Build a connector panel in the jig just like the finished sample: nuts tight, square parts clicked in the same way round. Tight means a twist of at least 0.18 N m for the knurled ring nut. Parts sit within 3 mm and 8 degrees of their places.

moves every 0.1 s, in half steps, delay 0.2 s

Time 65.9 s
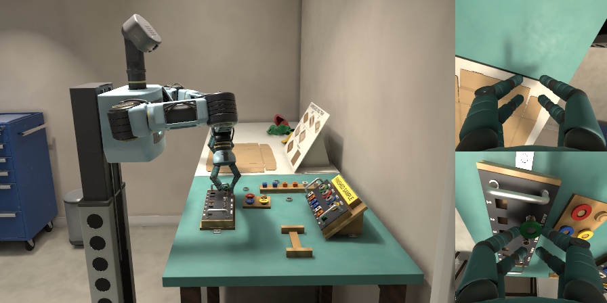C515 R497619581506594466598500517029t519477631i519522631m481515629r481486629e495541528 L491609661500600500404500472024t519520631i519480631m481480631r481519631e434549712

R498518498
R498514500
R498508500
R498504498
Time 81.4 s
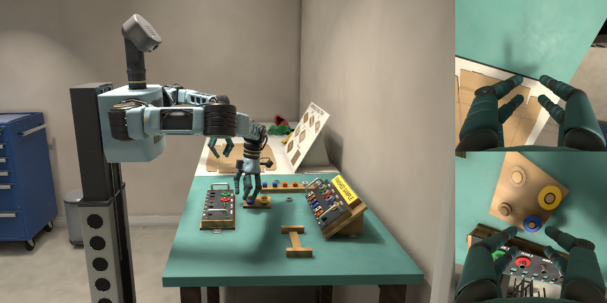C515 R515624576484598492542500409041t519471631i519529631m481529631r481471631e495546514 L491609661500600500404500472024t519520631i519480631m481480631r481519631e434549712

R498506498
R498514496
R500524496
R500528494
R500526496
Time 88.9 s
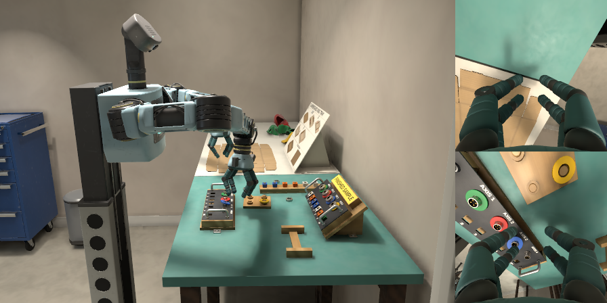C515 R510617564492598484589500455041t518471631i519529631m481529631r481471631e492539503 L491609661500600500404500472024t519520631i519480631m481480631r481519631e434549712

R581526531500408498500
R571532529500418498500e510518548
R555530522500436498500e508520540
R539524516500456498500e505512530
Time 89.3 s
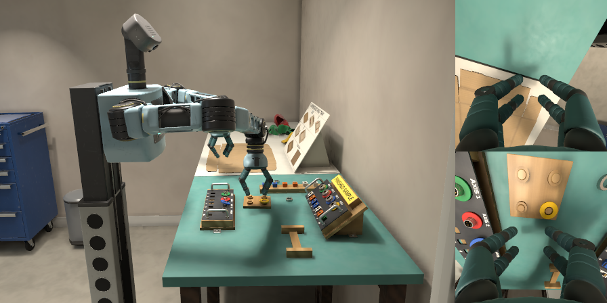C515 R525619569501598482600501508041t518471631i519529631m481529631r481471631e494542512 L491609660500600500404500472024t519520631i519480631m481480631r481519631e434549712

R522516507502474498500e503510516
Re502508506
hold
hold
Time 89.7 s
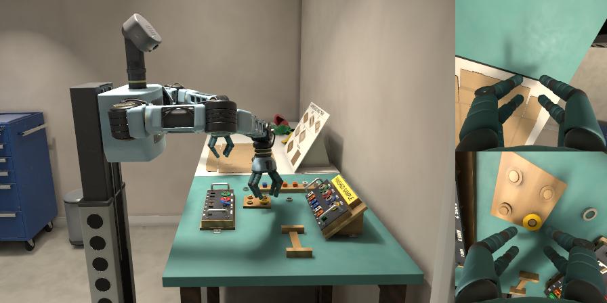C515 R533623572506598483593501537041t518471631i519529631m481529631r481471631e495545517 L491609661500600500404500472024t519520631i519480631m481480631r481519631e434549712

R498498498500500498500
hold
hold
R498506498
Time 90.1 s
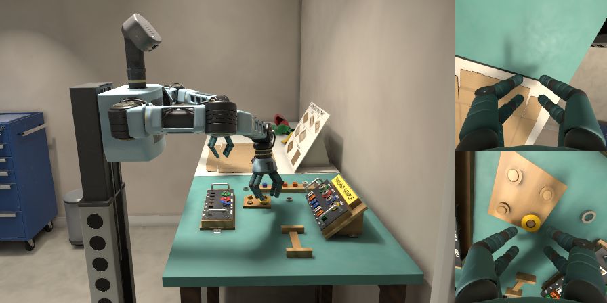C515 R533624572506599484592500539041t518471631i519529631m481529631r481471631e495545517 L491609660500600500404500472024t519520631i519480631m481480631r481519631e434549712

R498514500
R498524500
R498528500
R496526500
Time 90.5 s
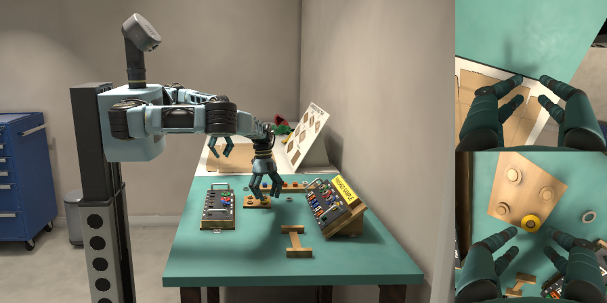C515 R533625572507598484592500539041t518471631i519529631m481529631r481471631e495546517 L491609661500600500404500472024t519520631i519480631m481480631r481519631e434549712

R496520498
hold
R498504498t500505500i500494500m500494500r500506500
Rt500501500i500497500m500498500r500503500
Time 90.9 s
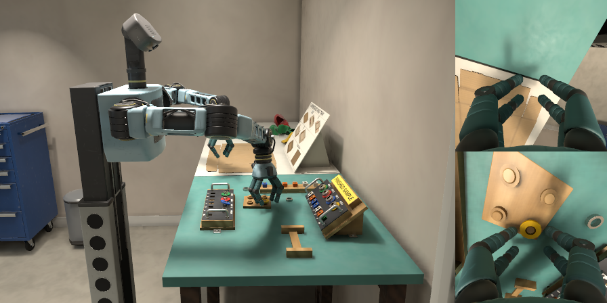C515 R533629573507598484592500539041t518471631i519529631m481529631r481471631e495548518 L491609661500600500404500472024t519520631i519480631m481480631r481519631e434549712

Rt500506499i500491498m500491498r500510498
Rt500504500i500495500m500495500r500505500
Rr500505500
Rt500498501i500502501m500497501r500503501
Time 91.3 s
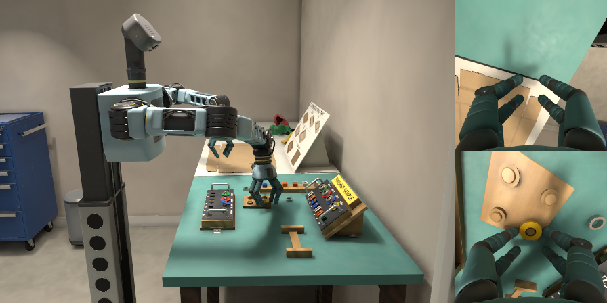C515 R533630573507598484592500539034t518474631i519525631m481525631r481475631e495548518 L491609661500600500404500472024t519520631i519480631m481480631r481519631e434549712

Rt500501500i500497500m500499500r500502500
Rt500507498i500489497m500492498r500509497
Rt500512496i500482494m500485494r500515494
Rt500513496i500480493m500483494r500517493
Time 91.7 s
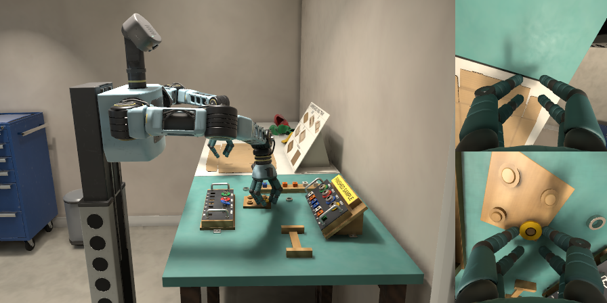C515 R533630573507598484592500539032t518475631i519523631m481520631r481481631e495548518 L491609661500600500404500472024t519520631i519480631m481480631r481519631e434549712

R498498498t500514496i500479493m500487495r500513495
R498492498i500479492
R498486498r500505498
R496472498500496500500
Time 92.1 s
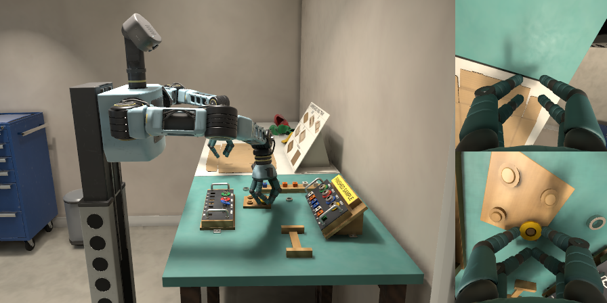C515 R533630573507598484592500539027t518478630i519522631m481507626r481494626e495548518 L491609661500600500404500472024t519520631i519480631m481480631r481519631e434549712

R494460496500488500500
R488444492500472500500
R483432485500454500500e492458462
R473422481500432500500e486446449
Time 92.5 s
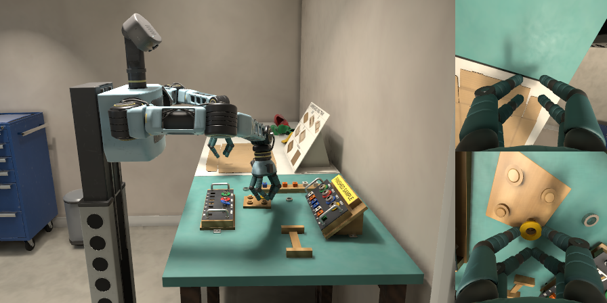C515 R533625573508598484591500543027t518478630i519522631m481507626r481494626e495547517 L491609661500600500404500472024t519520631i519480631m481480631r481519631e434549712

R467416477500414500500e481446439
R461414474500402502500e475446435
R457414476498396502500e471454433
R455418476498394502500e467462431
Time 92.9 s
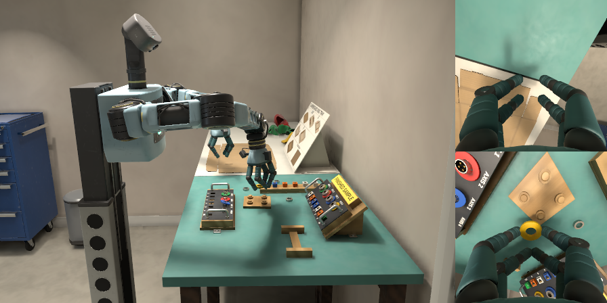C515 R529613570514598489568499573027t518478630i519522631m481507626r481494626e493539509 L491609661500600500404500472024t519520631i519480631m481480631r481519631e434549712

R453426476498394502500e465470432
R451444478500394502500
R449466478500394502500
R447494478500392500500
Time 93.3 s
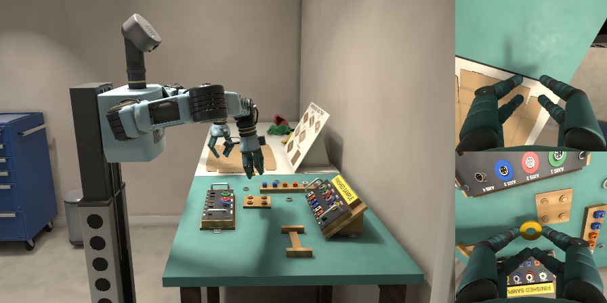C515 R522600566518598497515500599027t518478630i519522631m481507626r481494626e488532498 L491609661500600500404500472024t519520631i519480631m481480631r481519631e434549712

R445520476498392500500
R443542476498392500500e472528451
R441556476498394502500e474530457
R439562475500394502500e472532457
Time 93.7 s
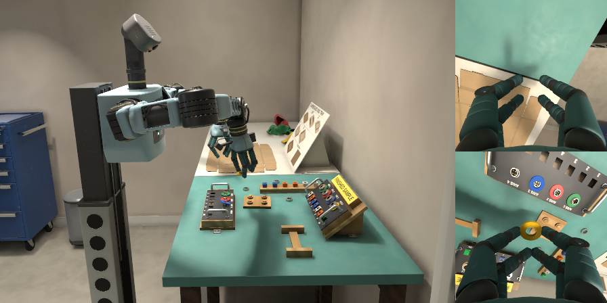C515 R514599563516598508456500590027t518478630i519522631m481507626r481494626e483533488 L491609660500600500404500472024t519520631i519480631m481480631r481519631e434549712

R437564473500396502500e472536459
R441562474500404500500e473534465
R447556476500414500500e479528475
R459548482500434500500e487520483
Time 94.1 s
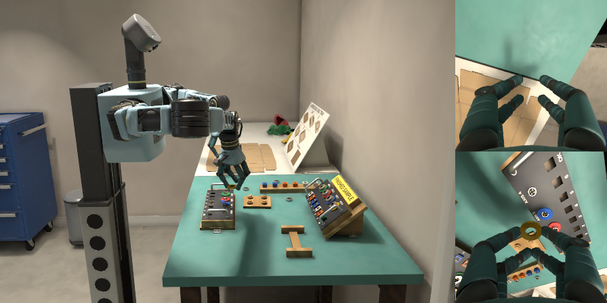C515 R504609559509598515413500550027t518478630i519522631m481507626r481494626e478538480 L491609660500600500404500472024t519520631i519480631m481480631r481519631e434549712

R473536487500454500500
R482528491500474500500
R490520496
R496512498
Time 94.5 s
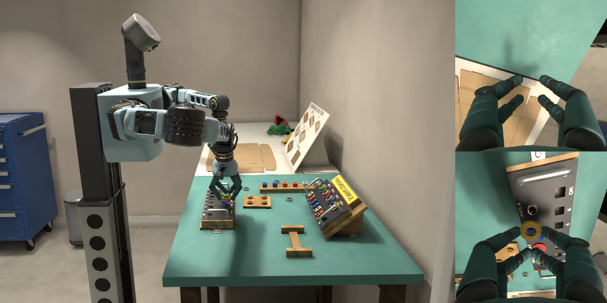C515 R498617556503598517401500516027t518478630i519522631m481507626r481494626e475542477 L491609660500600500404500472024t519520631i519480631m481480631r481519631e434549712

R498506498
hold
R498502500
hold
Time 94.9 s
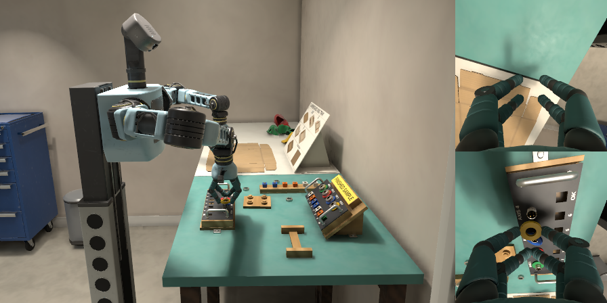C515 R497619556503598517401500512027t518478630i519522631m481507626r481494626e475543476 L491609660500600500404500472024t519520631i519480631m481480631r481519631e434549712

R498500500
hold
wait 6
R496500490
R495500482
